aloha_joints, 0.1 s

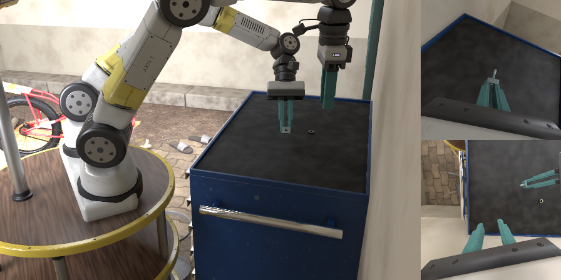R joints 25 23 14 73 -14 83 19, 598 -357 197, 0 0 -100, 50 87 0, 34. L joints -18 49 2 71 28 73 69, 614 -170 47, -30 -52 -80, -87 50 0, 10. Camera -84 -1138 568, 38 82 -43, 90 -43 -3
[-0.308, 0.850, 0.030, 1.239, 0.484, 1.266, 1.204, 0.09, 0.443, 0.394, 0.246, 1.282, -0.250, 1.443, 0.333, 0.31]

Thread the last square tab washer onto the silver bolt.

[-0.452, 0.814, -0.075, 1.271, 0.330, 1.186, 1.316, 0.00, 0.442, 0.394, 0.245, 1.283, -0.251, 1.442, 0.335, 0.31]
